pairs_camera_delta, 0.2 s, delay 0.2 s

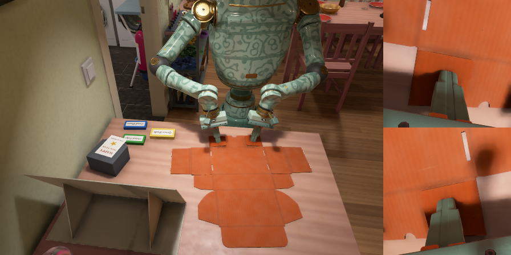R 115 52 1218, 23 87 44, -97 19 14, 0. L 271 48 1221, -23 86 46, -97 -19 -14, 0. Base. Camera 826, -1 -78 -63

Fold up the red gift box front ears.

R: position x=+26 y=-45 z=+64 rotation rx=+0.7 ry=+0.1 rz=-0.4 | L: position x=+25 y=-47 z=+62 rotation rx=+0.6 ry=+0.1 rz=+0.0 | base forward=+0 left=+0 turn_left=+0.0
